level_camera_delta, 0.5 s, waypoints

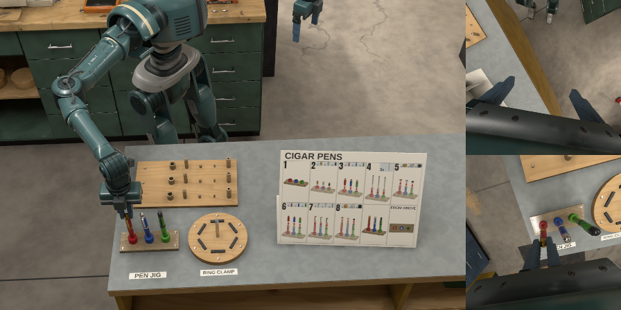R -326 1288 954, 0 100 0, 100 0 2, 13. L 225 1066 1539, 0 100 0, 58 0 81, 110. Base. Camera 1441, -1 74 68, 100 1 0

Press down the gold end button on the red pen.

R500500499500500500511 L500500500 B500500500
